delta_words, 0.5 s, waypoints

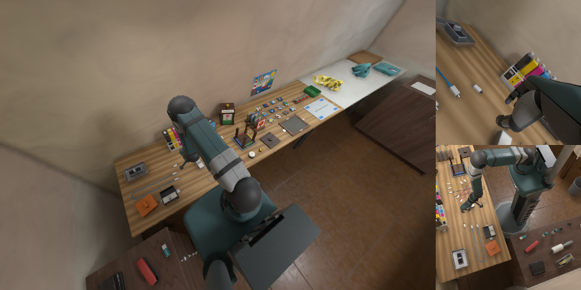R -224 911 486, -2 100 3, -62 -4 78, 17, tips 15 24 124, 15 69 125, 6 43 74. Base. Camera 1016, 0 83 55, 100 0 0

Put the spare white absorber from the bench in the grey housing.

R right 82 down 12 away 14 tipaway 2 cw 1 tipright 6 open 1t500501500i500499500m500500500 B499500500
